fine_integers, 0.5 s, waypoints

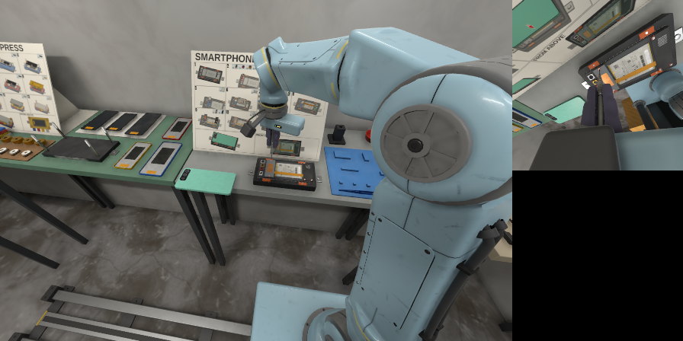R 450 213 99, 1 -1 -100, -35 -94 1, 7. Base. Head 8 46. Camera 19 195 426, 69 10 -72, 14 -99 0
44954,21332,9892,30829,-5526,181,696,0,0,0,1405,8022

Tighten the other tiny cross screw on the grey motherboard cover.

45193,21098,9390,24069,-19984,120,47,2,-15,0,1402,8025
